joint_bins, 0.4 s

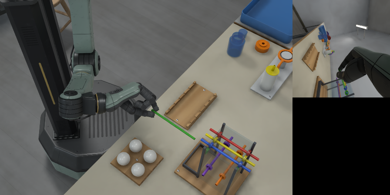R joints 94 21 102 86 -105 -97, 290 -466 935, 73 -28 -62, 64 59 49, 0, tips 19 45 148, 22 68 150, 8 53 85, -13 49 76. Torso joints 523. Base. Camera 217 -1129 1903, 5 59 -80, 100 -9 -1

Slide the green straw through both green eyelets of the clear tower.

128 131 122 129 129 127 0 128 128 128 128 128 128 128 128 128 128 128 128 128 128 128 128
